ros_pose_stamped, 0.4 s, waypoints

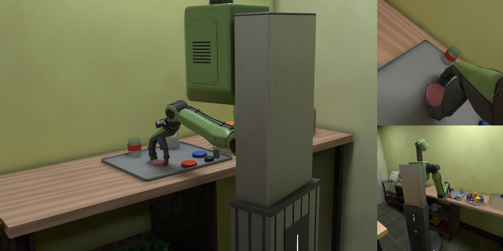R 506 -224 28, 0 0 -100, 97 -22 0, 68, tips 15 6 125, 24 88 125, 6 88 125, -10 40 66. Base. Camera -630 952 496, 63 -75 -21, -77 -64 -3
pose: {position: {x: 0.5063, y: -0.2240, z: 0.0282}, orientation: {x: -0.782, y: -0.623, z: 0.001, w: 0.000}}
gripper: {position: 0.0676}
thumb: {thumb_x: 0.0150, thumb_y: 0.0056, thumb_z: 0.1246}
index: {index_x: 0.0236, index_y: 0.0882, index_z: 0.1252}
middle: {middle_x: 0.0065, middle_y: 0.0882, middle_z: 0.1252}
ring: {ring_x: -0.0097, ring_y: 0.0404, ring_z: 0.0663}
base: {forward: 0.0000, left: 0.0000, turn_left: 0.000}

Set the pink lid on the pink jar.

pose: {position: {x: 0.5065, y: -0.2241, z: 0.0213}, orientation: {x: -0.781, y: -0.625, z: 0.001, w: -0.001}}
gripper: {position: 0.0619}
thumb: {thumb_x: 0.0150, thumb_y: 0.0096, thumb_z: 0.1246}
index: {index_x: 0.0236, index_y: 0.0822, index_z: 0.1252}
middle: {middle_x: 0.0065, middle_y: 0.0832, middle_z: 0.1252}
ring: {ring_x: -0.0102, ring_y: 0.0404, ring_z: 0.0662}
base: {forward: -0.0001, left: 0.0000, turn_left: 0.000}
